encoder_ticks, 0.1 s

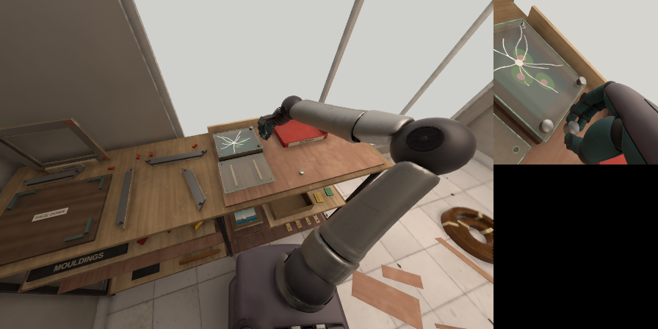R joints 50 40 68 94 -40 35 1, 607 34 104, 1 0 -100, 90 43 1, 10, tips 14 36 123, 23 62 125, 5 59 124, -10 43 56, -22 41 51. Torso joints 592. Base. Camera 19 149 613, 64 -3 -77, -5 -100 0
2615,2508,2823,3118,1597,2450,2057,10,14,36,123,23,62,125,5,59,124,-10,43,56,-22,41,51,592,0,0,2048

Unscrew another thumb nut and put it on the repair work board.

2787,2545,2905,3150,1620,2480,1937,0,17,58,114,21,49,120,5,48,119,-11,42,56,-21,41,52,592,0,0,2048
